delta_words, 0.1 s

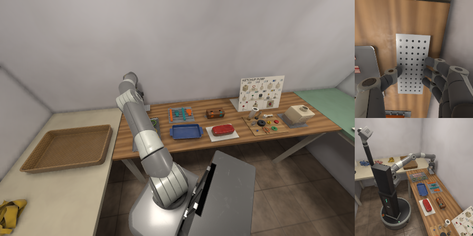R -346 734 807, 0 100 2, -15 -2 99, 53, tips 0 -42 176, 30 35 178, 0 34 178, -30 34 178. Base. Head -62 48. Camera 802, 0 74 67, 100 0 0

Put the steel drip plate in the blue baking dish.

R right 18 up 23 near 10 tipaway 0 close 15t500513497i500494499m500494499r500494499 B500500500
